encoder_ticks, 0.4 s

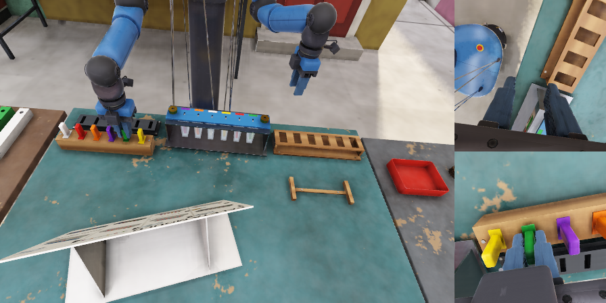R joints -1 17 73 0 -90 1, 540 -207 84, 0 0 -100, 0 -100 0, 15. L joints 23 -3 118 0 -115 -104, 376 340 189, 0 0 -100, 99 16 0, 38. Torso joints 815. Base. Camera 1072 85 692, -62 5 -78, -3 100 8
2036,2243,2879,2049,1023,2062,15,2307,2012,3386,2047,745,869,38,815,0,0,2048

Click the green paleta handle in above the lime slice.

2032,2244,3028,2048,873,2066,6,2307,2012,3386,2047,745,869,38,815,0,0,2048
